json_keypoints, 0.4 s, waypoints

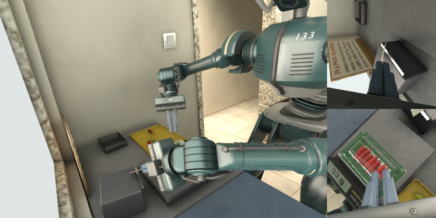R 451 -189 142, 27 42 -86, 84 -54 -1, 7. L 621 -72 124, 20 -84 -50, 10 53 -84, 0. Base. Camera 780 341 438, -47 -82 -32, -84 52 -12
{"right": {"points": [418.2, -240.1, 245.5, 439.4, -182.0, 141.7, 461.7, -196.5, 141.6]}, "left": {"points": [597.3, 28.9, 184.1, 622.5, -66.9, 115.5, 620.5, -77.5, 132.7]}, "base": [0.0, 0.0, 0.000]}

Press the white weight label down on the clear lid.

{"right": {"points": [418.5, -240.1, 245.5, 438.6, -181.6, 141.7, 462.5, -196.9, 141.6]}, "left": {"points": [589.1, 26.3, 189.7, 615.5, -68.9, 120.8, 613.5, -79.6, 138.0]}}
